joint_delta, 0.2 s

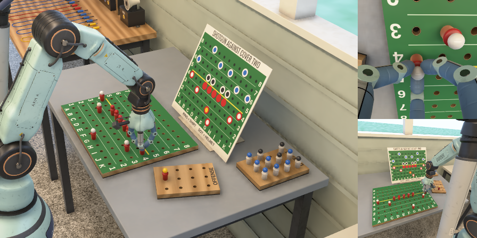R joints -23 11 117 -3 40 -52, 361 168 58, 1 5 -100, 24 97 5, 8, tips 0 -12 144, 11 6 144, -10 6 144. Torso joints 163. Base. Camera 190 -1247 1092, 17 82 -55, 98 -20 1

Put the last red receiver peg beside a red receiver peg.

R501504502498496501498t500512494i483491490m516491490 B500500500
